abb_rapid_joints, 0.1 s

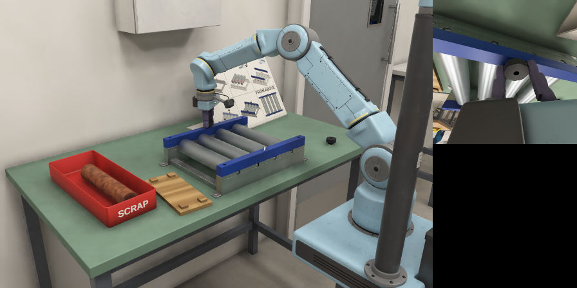R joints 1 45 21 72 -39 78 -29, 666 109 108, 0 -1 -100, 48 -88 0, 34. Torso joints 478. Base. Camera -399 951 589, 71 -59 -38, -64 -77 -1
MoveAbsJ [1.2,45.3,21.5,72.0,-38.9,78.0,-29.4], vmax, fine, tool0;
g_MoveTo 34.3;
Set_torso [478.5];
Set_base [0.0,0.0,0.0];

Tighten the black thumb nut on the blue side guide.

MoveAbsJ [-1.8,45.7,16.5,69.6,-36.2,78.6,-3.9], vmax, fine, tool0;
g_MoveTo 0.0;
Set_base [0.0,0.1,0.0];
